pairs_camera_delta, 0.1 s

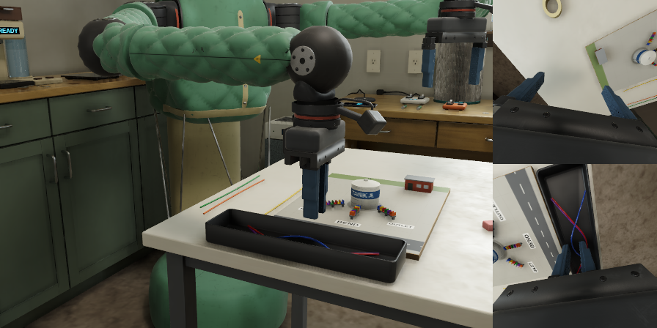R 99 62 696, 1 97 25, -49 22 -84, 19. L 415 -170 977, 1 97 26, -93 10 -35, 110. Camera 1048, -1 -97 -25

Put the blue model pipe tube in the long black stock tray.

R: position x=-14 y=-44 z=-7 rotation rx=+0.5 ry=+0.0 rz=-0.1 grip=+40 | L: position x=+0 y=+0 z=+0 rotation rx=+0.0 ry=+0.0 rz=-0.1
